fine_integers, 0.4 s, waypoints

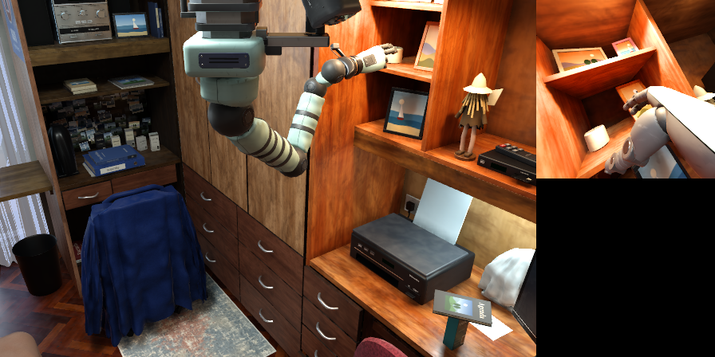R 451 524 856, 36 90 -23, 86 -22 47, 87, tips 15 -3 125, 25 99 126, 5 100 125, -11 40 66, -27 38 59. Base. Camera 132 -1081 1146, -3 90 -43, 100 4 0
45093,52425,85649,-14490,-16349,-16211,8740,1506,-336,12472,2524,9858,12553,500,9951,12536,-1131,4010,6599,-2712,3796,5944,0,0,0

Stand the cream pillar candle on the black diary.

46857,56237,85730,-15497,-13920,-13956,7738,1508,87,12526,2504,9505,12535,500,9614,12560,-1111,4011,6593,-2686,3801,5940,24,-23,-3
